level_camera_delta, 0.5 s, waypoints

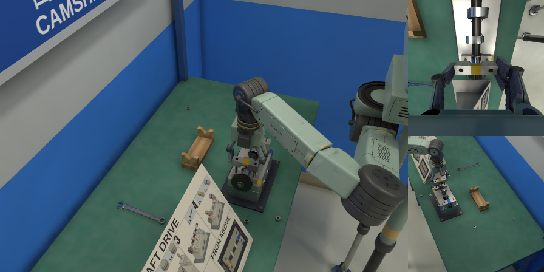R 102 787 761, 0 100 1, 93 1 -37, 79. Base. Camera 945, -2 67 74, 100 3 0

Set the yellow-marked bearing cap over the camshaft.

R500530500500500499489 B500500500
